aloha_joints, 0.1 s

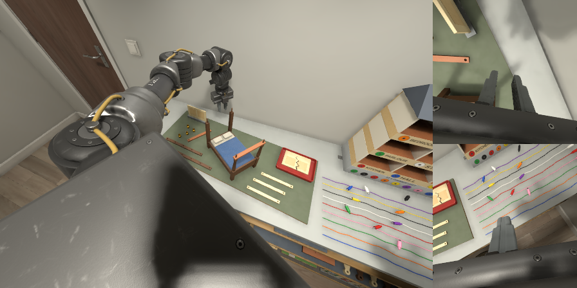R joints 117 55 -126 138 -58 -33 -21, 488 -320 1095, 57 6 -82, 9 -100 -1, 0. L joints 77 45 -86 46 -75 -4 -20, 610 531 944, 9 2 -100, 93 -35 8, 25. Torso joints 845. Base. Head 46 53. Camera 101 54 1532, 42 43 -80, 72 -69 0
[1.353, 0.780, -1.501, 0.801, -1.311, -0.075, -0.355, 0.23, 2.036, 0.961, -2.194, 2.408, -1.013, -0.573, -0.359, 0.00, 0.845, 0.000, 0.000, 0.000, 0.804, 0.926]

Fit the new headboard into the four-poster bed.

[1.339, 0.823, -1.472, 0.751, -1.335, -0.066, -0.257, 0.23, 2.036, 0.961, -2.195, 2.409, -1.014, -0.573, -0.357, 0.00, 0.845, 0.000, 0.000, 0.000, 0.804, 0.926]
